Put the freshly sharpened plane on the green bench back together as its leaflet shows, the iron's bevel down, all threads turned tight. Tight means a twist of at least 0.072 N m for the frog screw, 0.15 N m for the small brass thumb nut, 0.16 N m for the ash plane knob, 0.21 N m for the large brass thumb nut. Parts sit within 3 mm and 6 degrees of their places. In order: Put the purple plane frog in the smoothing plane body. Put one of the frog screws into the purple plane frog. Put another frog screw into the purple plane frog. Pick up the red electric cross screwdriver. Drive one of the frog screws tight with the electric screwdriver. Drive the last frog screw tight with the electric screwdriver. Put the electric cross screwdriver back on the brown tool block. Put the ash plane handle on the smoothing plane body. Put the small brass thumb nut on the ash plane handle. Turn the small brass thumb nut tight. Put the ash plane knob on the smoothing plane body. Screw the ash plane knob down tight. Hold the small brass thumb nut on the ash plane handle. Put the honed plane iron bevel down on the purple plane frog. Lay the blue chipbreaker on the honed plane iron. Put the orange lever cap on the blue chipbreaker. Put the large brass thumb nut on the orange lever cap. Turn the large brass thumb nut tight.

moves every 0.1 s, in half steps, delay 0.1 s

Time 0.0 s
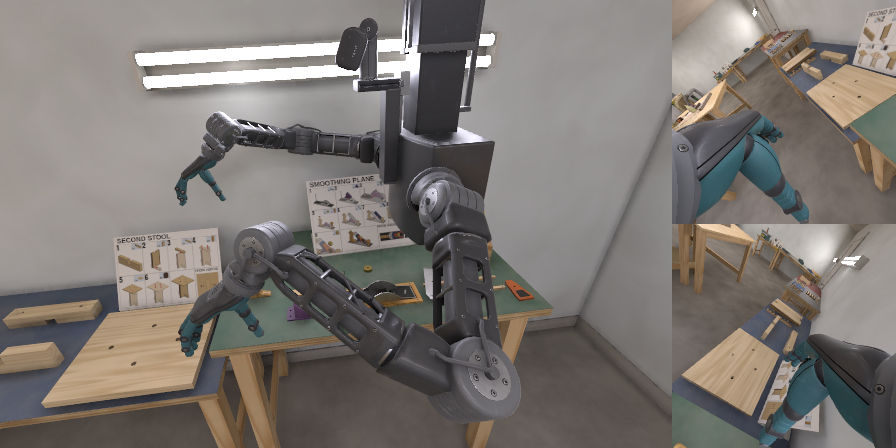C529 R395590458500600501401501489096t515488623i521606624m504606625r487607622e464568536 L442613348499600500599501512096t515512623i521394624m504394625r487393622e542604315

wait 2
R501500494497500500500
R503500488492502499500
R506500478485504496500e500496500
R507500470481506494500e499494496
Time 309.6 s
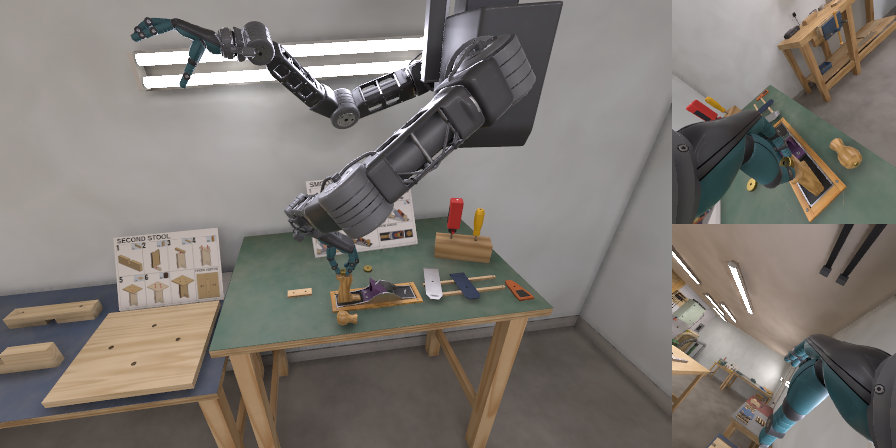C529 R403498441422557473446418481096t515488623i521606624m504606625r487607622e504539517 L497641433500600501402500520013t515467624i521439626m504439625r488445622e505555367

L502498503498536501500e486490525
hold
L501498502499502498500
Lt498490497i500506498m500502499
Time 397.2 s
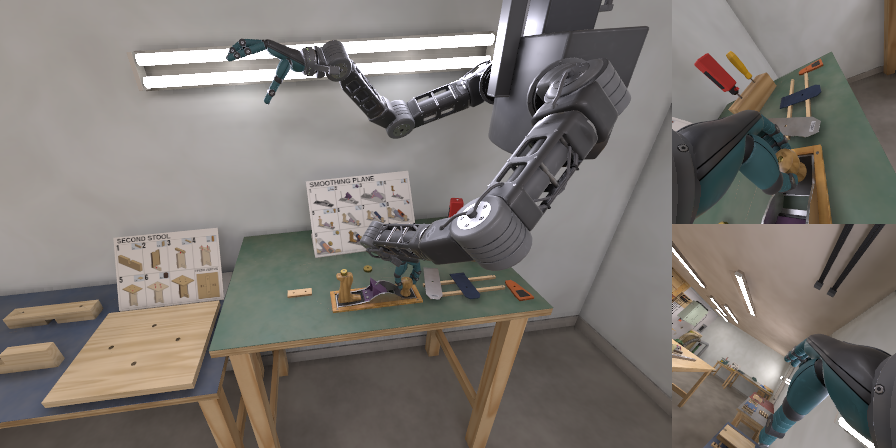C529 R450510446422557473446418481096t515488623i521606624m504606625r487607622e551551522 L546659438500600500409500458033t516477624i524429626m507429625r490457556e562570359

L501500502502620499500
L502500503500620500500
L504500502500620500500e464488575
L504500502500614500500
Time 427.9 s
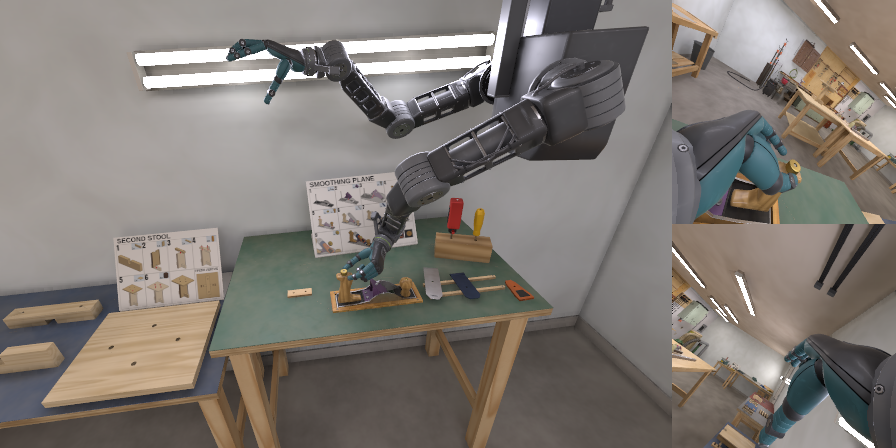C529 R450510446422557473446418481096t515488623i521606624m504606625r487607622e551551522 L502642434409534475473500596019t515477624i515430625m506457575r490459566e546564410

hold
hold
L493500500500502500500
L487500502500502503500e503508498
L485500504500502503500e506512495
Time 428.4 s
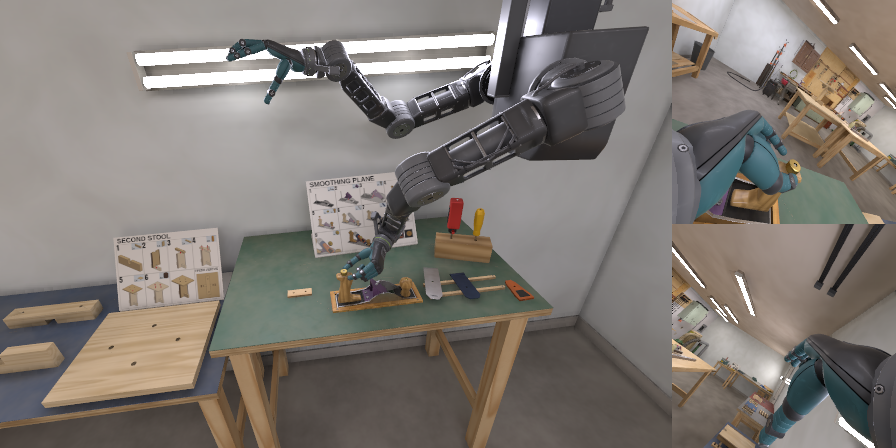C529 R450510446422557473446418481096t515488623i521606624m504606625r487607622e551551522 L501642434409534475473500596019t515477624i515430625m506457575r490459566e546565411

L490502503498502501500e506512495
hold
L496500501
hold
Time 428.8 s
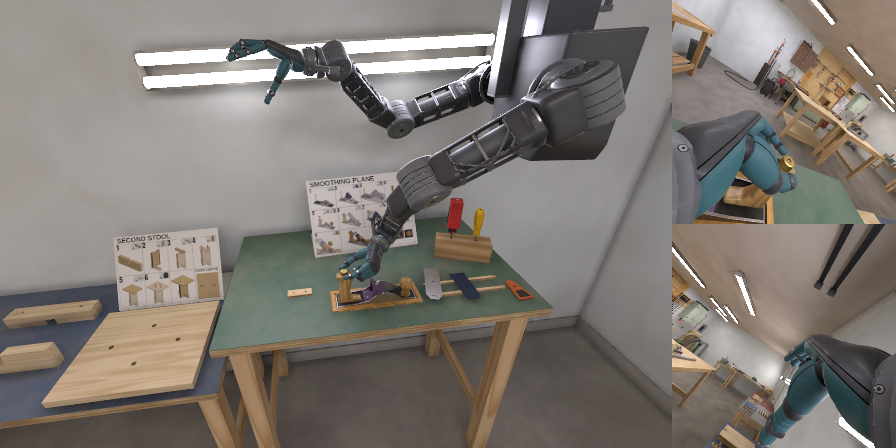C529 R450510446422557473446418481096t515488623i521606624m504606625r487607622e551551522 L499642434409532476475501597019t515477624i515430625m506457575r490459566e547567410

hold
Lt500488500i500511500
Lt501490498i501509498m500500499r500500499
Lt500496500i500504500r500500501
Lt500499499i500503499
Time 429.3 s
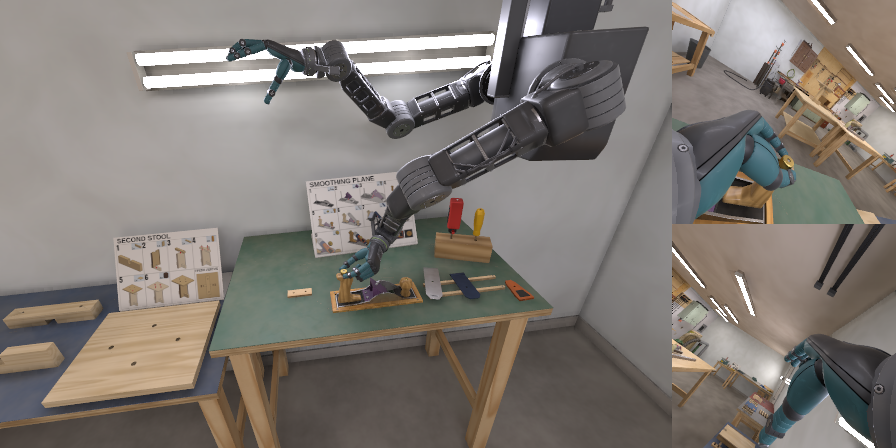C529 R450510446422557473446418481096t515488623i521606624m504606625r487607622e551551522 L499642434409532476475501597008t515469624i516436625m506457574r490459566e547566410

Lt501483495i502518495m500500498r500500499
Lt503469487i505531486m500500497r500500497
Lt504463482i507536480m500500497
Lm500500497r500500497
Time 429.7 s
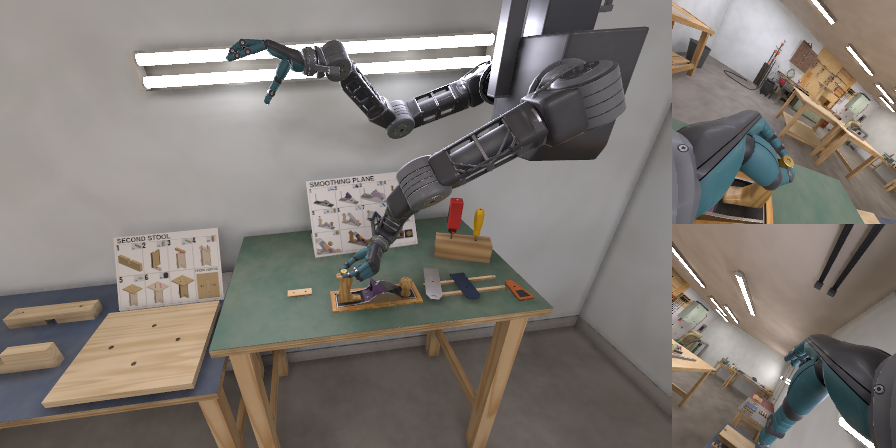C529 R450510446422557473446418481096t515488623i521606624m504606625r487607622e551551522 L499642434409532476475500597005t515467624i516438625m506456571r490459564e547566410

Lt505464482i507536480m500500497r500500497
Lt505465483i507535481m500500497r500500497
Lt504467484i506534482m500500497r500500497
Lt504468485i506532484m500500497r500499497
Lt504470487i506530486m500500497r500499497
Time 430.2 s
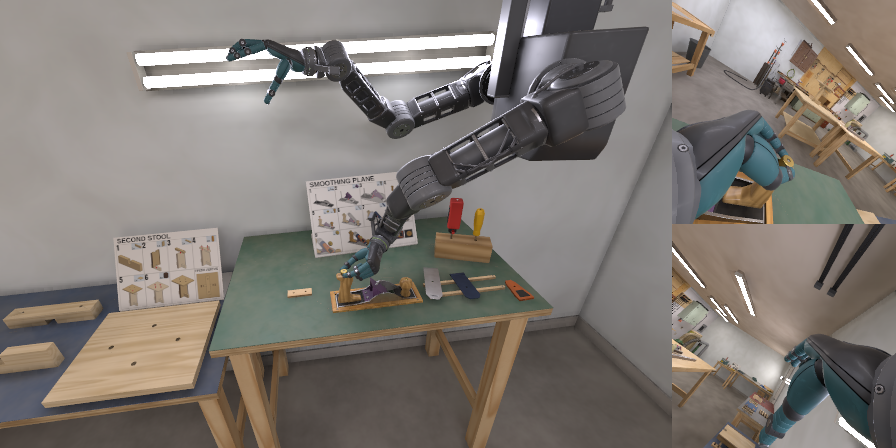C529 R450510446422557473446418481096t515488623i521606624m504606625r487607622e551551522 L499642434409532476475500597005t515467624i516439625m506456567r490459560e547566410

Lt504472488i505529487m500500497
Lt503473488i505528487m500499498r500499498
Lt503474489i505527488
L502500499500504500500t503475490m500499499r500499499
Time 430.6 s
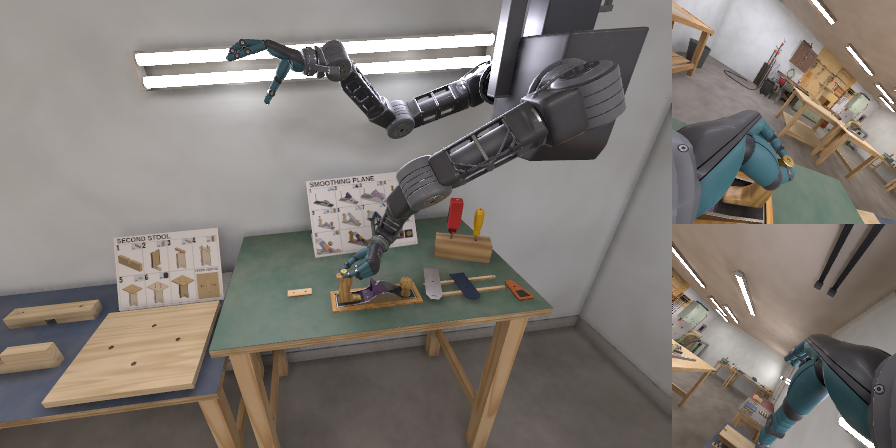C529 R450510446422557473446418481096t515488623i521606624m504606625r487607622e551551522 L499642434409532476475501597005t515467623i515438625m506456563r490458556e547566410

L502500499500512500500i505526488e497498482
L500500497500518500500
L502500496500520500500i505526489e496498468
L500500497500520500500
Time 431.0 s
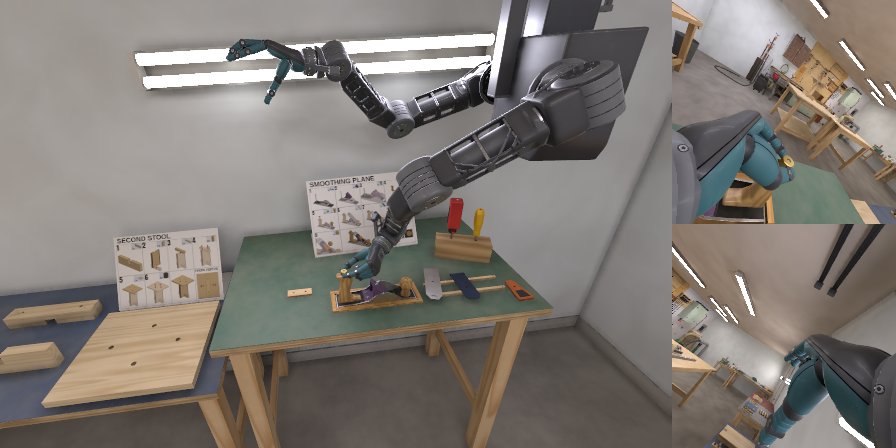C529 R450510446422557473446418481096t515488623i521606624m504606625r487607622e551551522 L499642434407532484483501599006t516468624i515439625m506455563r490457556e546566407

L500500497500520500500t503473489i505527488e497498470
L502500499500516500500
hold
Li504525489
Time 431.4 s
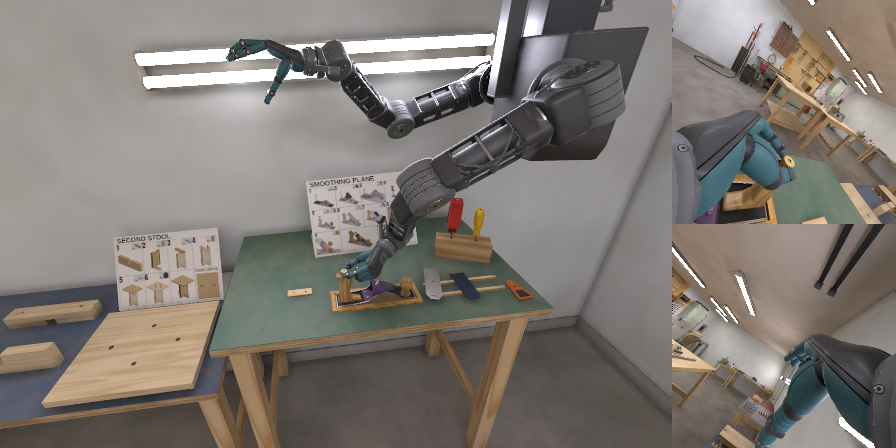C529 R450510446422557473446418481096t515488623i521606624m504606625r487607622e551551522 L499642434406533495495501600006t517469624i516440625m506455563r490457556e545566402

L500498500500502500500
hold
hold
Lt501473489i503524490
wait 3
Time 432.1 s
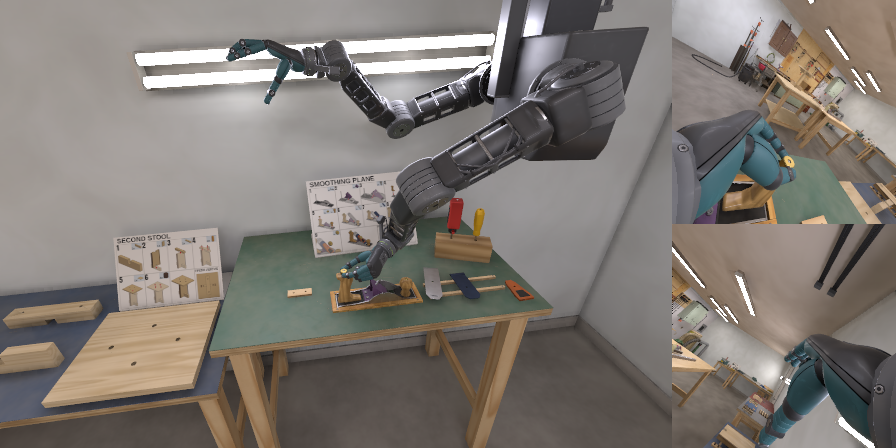C529 R450510446422557473446418481096t515488623i521606624m504606625r487607622e551551522 L499642434406533495495501600007t516469624i516440625m506455563r490457556e545565401

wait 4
Lt501474490i504523491
hold
hold
Lt501477491i502520491
L500498500500508500500t501478492i501520492e499500486
L500498497500516500500e499498476
L502500496500520500500t502475490i503522490
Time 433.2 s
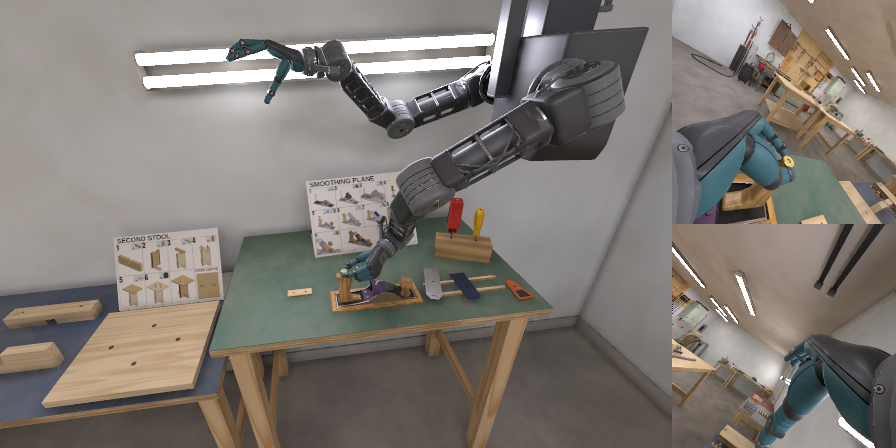C529 R450510446422557473446418481096t515488623i521606624m504606625r487607622e551551522 L499642434405532497497501600006t516468624i517439625m506455563r490457556e545565401

L503500498500520500500t503474490e498494471
L505500496500520500500i500523490
L508502494500520497500t504476489i495517491e499496468
L507506490499514498500t504479489i497511494e502498476
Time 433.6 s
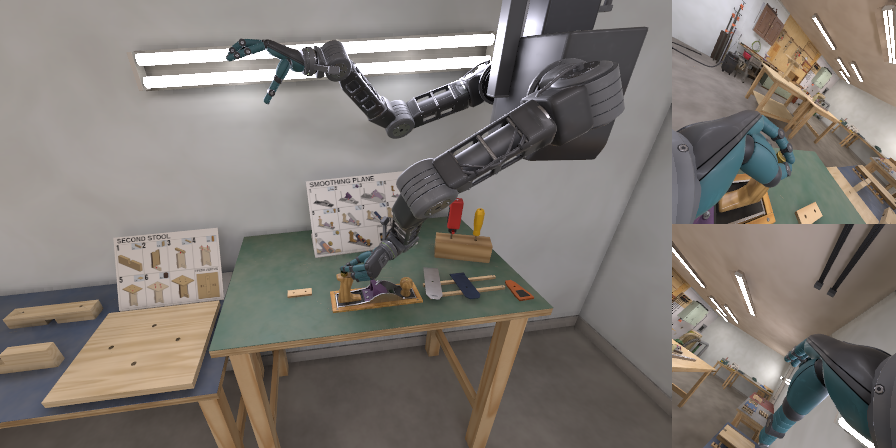C529 R450509446422557473446418481096t515488623i521606624m504606625r487607622e551551522 L498641435406532510511501599000t515457621i523455619m506455563r490457556e545564396

Lt505481491i500512494
Lt507485494i501508497
Lt507489496i500504499
Lt507492498i500500501
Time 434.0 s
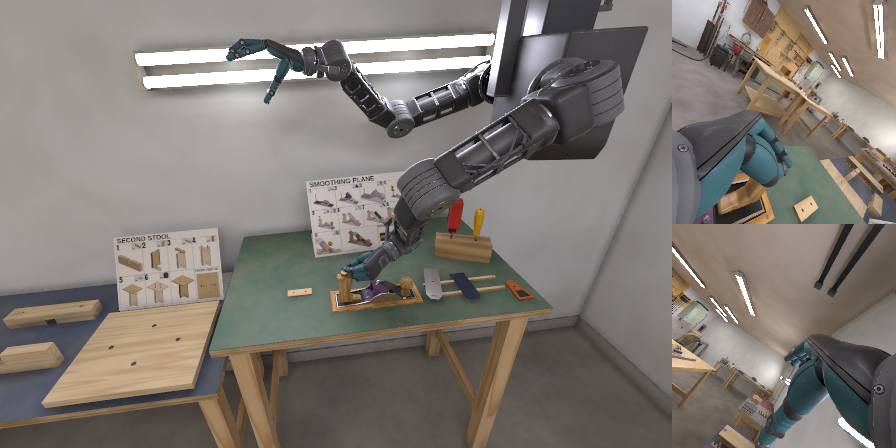C529 R450509447422557473446418481096t515488623i521606624m504606625r487607622e551551522 L498640435406531516517501599000t509458621i518457619m506455563r490457556e545563393

Lt507495499i499496502
Lt507497500i499493503
Lt506498501i498492504m500500501
Lt506499501i498490504m500500502r500500502
L507508492t506501501i497487505m500501504r500501503
L505504494t506504501i497481506m500501506r500501506
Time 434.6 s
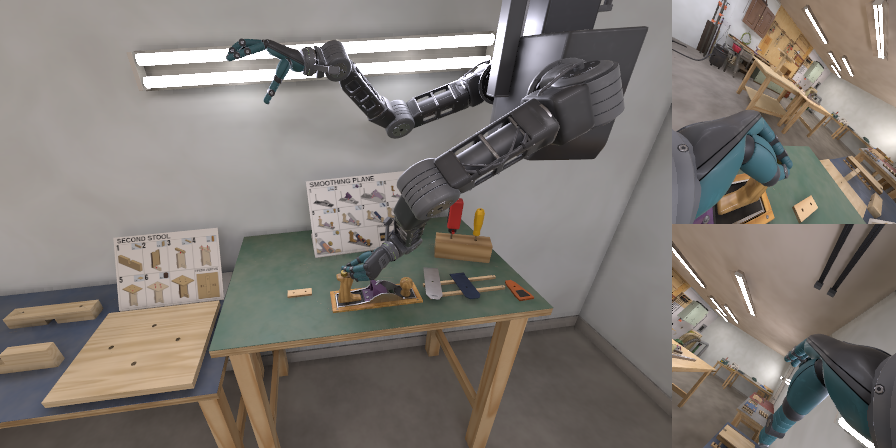C529 R450509446422557473446418481096t515488623i521606624m504606625r487607622e551551522 L498640435406531516517501599000t509461623i519457620m506455564r490457557e545563393

L505500496i496478506m500500506r500501505
L503498498t505502501i496476506m500500506r500501506
L500496497i496477506m500500502
L498496497i496478505m500500502r500501503
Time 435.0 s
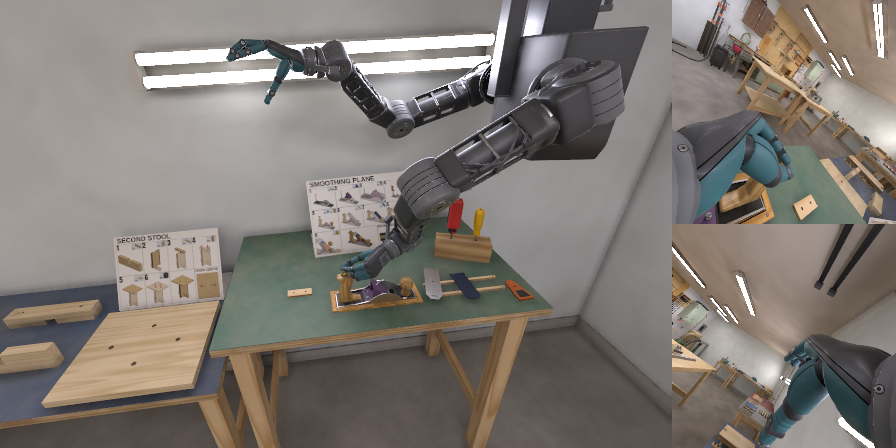C529 R450510446422557473446418481096t515488623i521606624m504606625r487607622e551551522 L499639436407532516517501599000t515465624i517447623m506456572r490459564e544563393

L496494498i496480504m500500502
L495492496
L495492494i497486502
Li498492500
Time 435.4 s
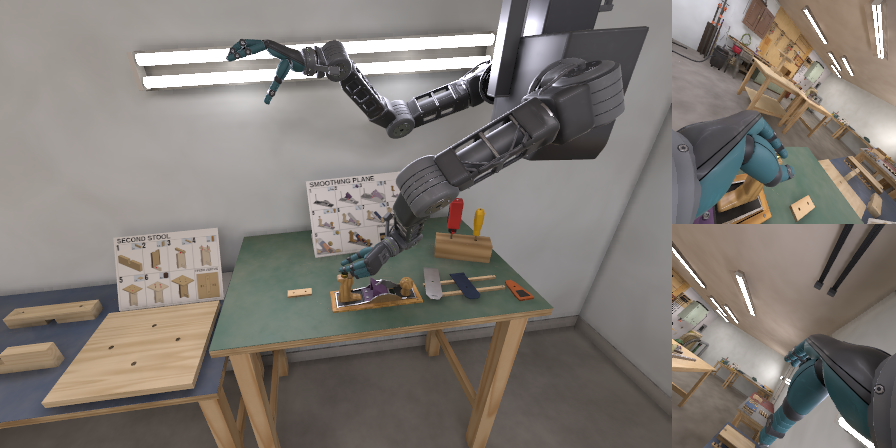C529 R450509446422557473446418481096t515488623i521606624m504606625r487607622e551551522 L498637436407532515516501599007t515465624i514430628m506456574r490460566e544562393

Li501509498
Li502513498
Li502511498
Lt500507500i500499499
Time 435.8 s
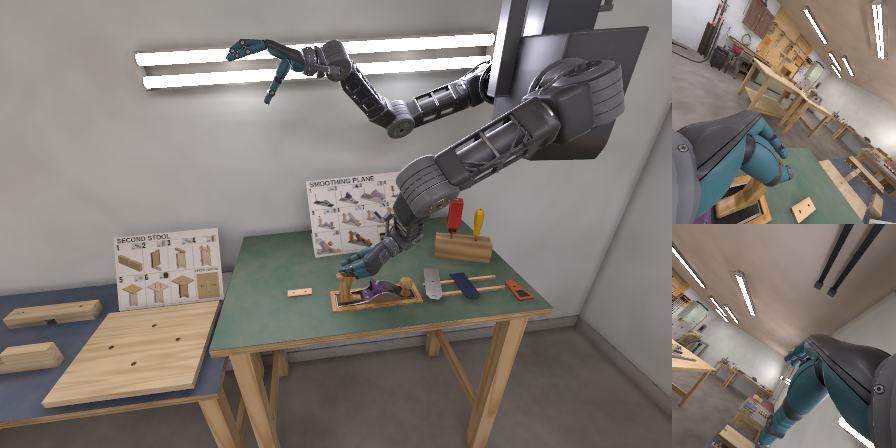C529 R450509446422557473446418481096t515488623i521606624m504606625r487607622e551551522 L498637436407532515516501599004t515465624i515437626m506456574r490460566e544561392

L500498503t500512500i500491499
L498496501t500510500
L500496500
hold
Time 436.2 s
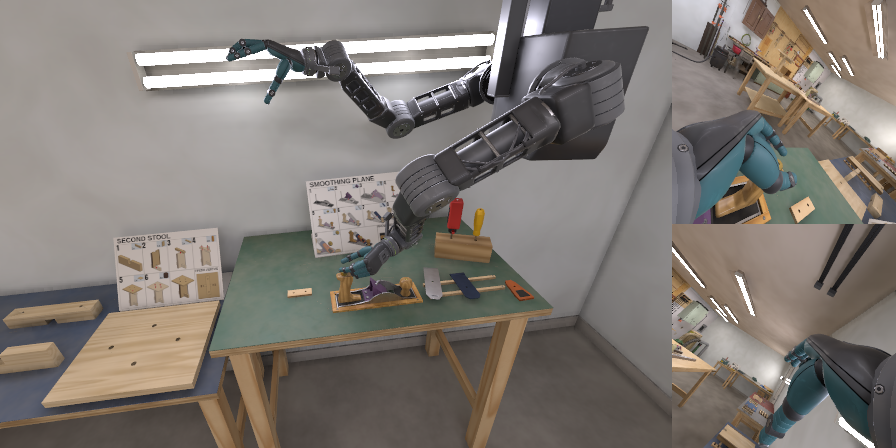C529 R450509446422557473446418481096t515488623i521606624m504606625r487607622e551551522 L498636436407532515517501599018t515476624i516431625m506456574r490460566e543561392

hold
hold
hold
L502504499500486500500
L503510498500472500500
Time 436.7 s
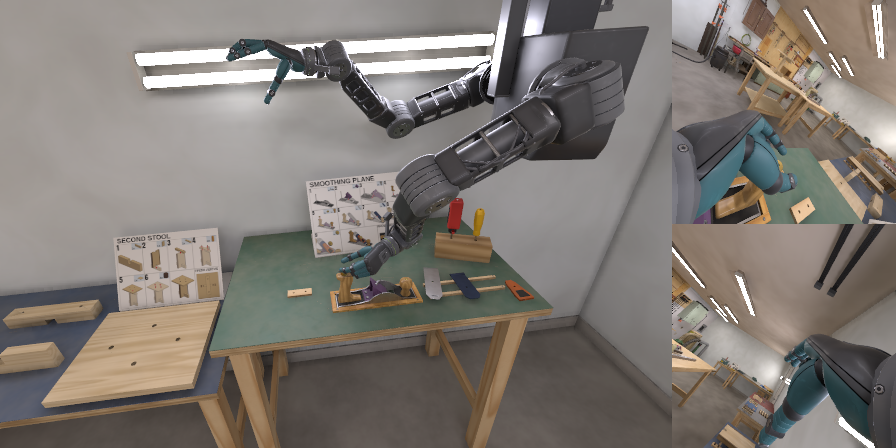C529 R450510446422557473446418481096t515488623i521606624m504606625r487607622e551551522 L498636436407532515516501599019t515477624i516430625m506456574r490460566e543561392

L504516499500464500500e521542524
L503516498500466500500e526546518
L504516495500474500500
L502512496500482500500
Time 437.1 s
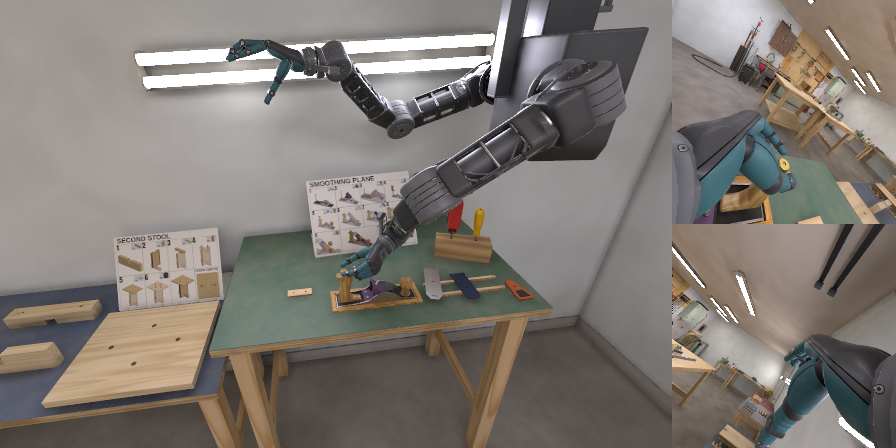C529 R450510446422557473446418481096t515488623i521606624m504606625r487607622e551551522 L499639434406533493493501600019t515477624i516430625m506456574r490460566e547568396

L502512499
L500510500
L500508500
hold
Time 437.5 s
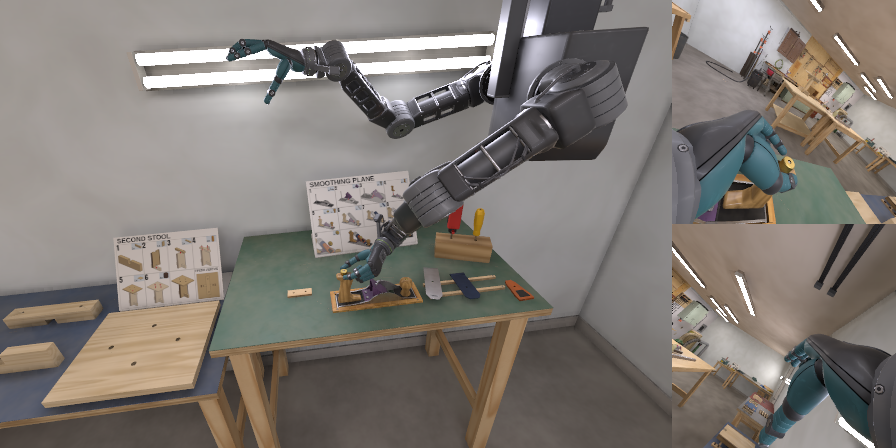C529 R450510446422557473446418481096t515488623i521606624m504606625r487607622e551551522 L499642434406533488487501599019t515477624i516430625m506456574r490460566e549571399

hold
hold
hold
L498500501t500489500i500510501
L500502503500498500500
